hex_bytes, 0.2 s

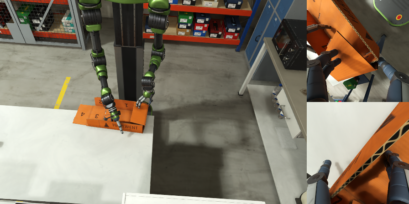R -193 1516 985, 15 97 -21, -53 26 81, 126, tips 0 -75 146, 12 72 148, -12 70 148. L -2 1438 1135, -34 88 -34, 74 47 48, 90, tips 0 56 146, 12 -54 147, -12 -48 147. Base. Camera 2354, 4 77 63, 100 -5 0

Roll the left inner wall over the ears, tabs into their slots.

80080080080080080000080080080080080E7F980080E7F67CB7C88057DE8728D068B800800800800800800800800800800800800
